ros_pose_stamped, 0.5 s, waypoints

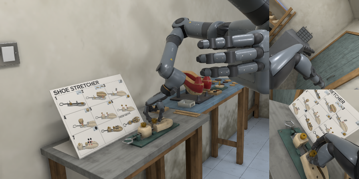R 432 -228 69, 0 -2 -100, 96 -28 1, 25, tips 17 26 123, 26 69 125, 6 67 125, -13 40 67. L 375 424 430, 88 -48 -5, -48 -88 1, 96, tips 17 13 122, 29 -106 123, 6 -107 125, -18 -107 121. Base. Camera 532 894 465, -1 -98 -22, -100 3 -6
right_pose: {position: {x: 0.4324, y: -0.2283, z: 0.0686}, orientation: {x: 0.799, y: 0.601, z: -0.004, w: 0.009}}
right_gripper: {position: 0.0255}
right_thumb: {thumb_x: 0.0168, thumb_y: 0.0258, thumb_z: 0.1233}
right_index: {index_x: 0.0255, index_y: 0.0688, index_z: 0.1246}
right_middle: {middle_x: 0.0056, middle_y: 0.0668, middle_z: 0.1250}
right_ring: {ring_x: -0.0131, ring_y: 0.0402, ring_z: 0.0667}
left_pose: {position: {x: 0.3745, y: 0.4240, z: 0.4302}, orientation: {x: 0.704, y: -0.176, z: 0.665, w: 0.174}}
left_gripper: {position: 0.0960}
left_thumb: {thumb_x: 0.0169, thumb_y: 0.0126, thumb_z: 0.1220}
left_index: {index_x: 0.0291, index_y: -0.1060, index_z: 0.1235}
left_middle: {middle_x: 0.0056, middle_y: -0.1069, middle_z: 0.1246}
left_ring: {ring_x: -0.0180, ring_y: -0.1070, ring_z: 0.1210}
base: {forward: 0.0000, left: 0.0000, turn_left: 0.000}

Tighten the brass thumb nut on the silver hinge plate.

right_pose: {position: {x: 0.4327, y: -0.2271, z: 0.0686}, orientation: {x: 0.877, y: 0.481, z: 0.001, w: 0.008}}
right_gripper: {position: 0.0012}
right_thumb: {thumb_x: 0.0215, thumb_y: 0.0638, thumb_z: 0.1073}
right_index: {index_x: 0.0239, index_y: 0.0501, index_z: 0.1185}
right_middle: {middle_x: 0.0056, middle_y: 0.0485, middle_z: 0.1161}
right_ring: {ring_x: -0.0131, ring_y: 0.0403, ring_z: 0.0620}
left_pose: {position: {x: 0.3747, y: 0.4244, z: 0.4299}, orientation: {x: 0.705, y: -0.175, z: 0.665, w: 0.174}}
